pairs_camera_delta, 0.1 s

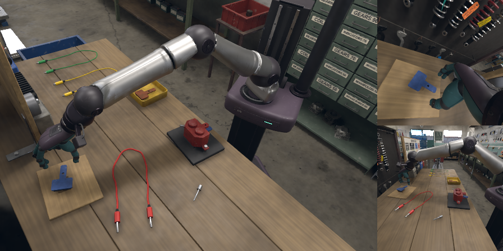R -377 105 800, -10 70 71, -97 10 -23, 67, tips 15 6 124, 24 88 125, 7 88 126, -10 40 66, -21 40 59. Base. Camera 741, 9 -70 -71

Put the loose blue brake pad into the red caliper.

position x=+0 y=+3 z=+3 rotation rx=-0.3 ry=+0.3 rz=+0.1 grip=-2 thumb thumb_x=+0 thumb_y=+3 thumb_z=+0 index index_x=+0 index_y=-3 index_z=+0 middle middle_x=+0 middle_y=-3 middle_z=+0 ring ring_x=+0 ring_y=+0 ring_z=+0 little little_x=-1 little_y=+0 little_z=+0 | base forward=+0 left=+0 turn_left=+0.0
